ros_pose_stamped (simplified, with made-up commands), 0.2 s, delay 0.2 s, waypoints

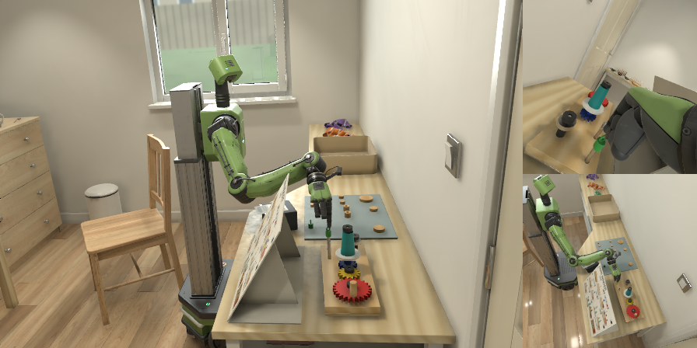R 485 -676 124, 11 -32 -94, 3 -94 33, 0, tips 21 44 80, 17 48 125, 6 44 74, -10 40 66. Base. Camera 442 -1955 737, -12 94 -32, 99 10 -6
pose: {position: {x: 0.4846, y: -0.6756, z: 0.1235}, orientation: {x: 0.985, y: 0.023, z: 0.051, w: 0.166}}
gripper: {position: 0.0000}
thumb: {thumb_x: 0.0212, thumb_y: 0.0443, thumb_z: 0.0804}
index: {index_x: 0.0173, index_y: 0.0480, index_z: 0.1246}
middle: {middle_x: 0.0059, middle_y: 0.0439, middle_z: 0.0742}
ring: {ring_x: -0.0101, ring_y: 0.0401, ring_z: 0.0662}
base: {forward: 0.0000, left: 0.0000, turn_left: 0.000}

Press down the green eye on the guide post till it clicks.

pose: {position: {x: 0.4820, y: -0.6661, z: 0.1454}, orientation: {x: 0.984, y: 0.023, z: 0.051, w: 0.166}}
thumb: {thumb_x: 0.0209, thumb_y: 0.0443, thumb_z: 0.0806}
index: {index_x: 0.0165, index_y: 0.0494, index_z: 0.1249}
ring: {ring_x: -0.0100, ring_y: 0.0402, ring_z: 0.0667}
base: {forward: 0.0001, left: 0.0000, turn_left: 0.000}
